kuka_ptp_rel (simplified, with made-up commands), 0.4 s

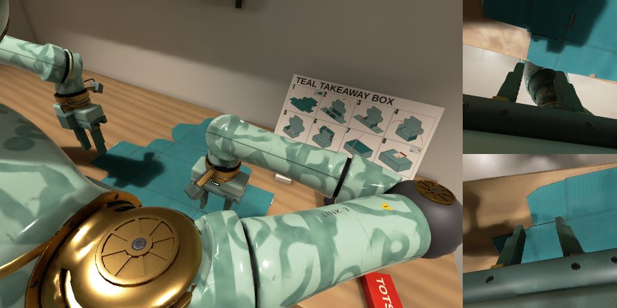R joints 97 55 -91 138 117 -99 111, 345 -176 81, 2 11 -99, -4 99 11, 45. L joints 120 54 -106 136 128 -92 107, 349 183 128, 0 -9 -100, 0 -100 9, 45. Torso joints 303. Base. Camera 2 -337 523, 75 28 -60, 40 -91 6

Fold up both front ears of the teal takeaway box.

R: PTP_REL {A1 -0.78, A2 0.05, A3 -0.50, A4 -0.43, A5 -0.38, A6 0.63, A7 0.01}
L: PTP_REL {A1 -9.17, A2 1.17, A3 -2.46, A4 0.75, A5 -13.16, A6 5.92, A7 -1.27}
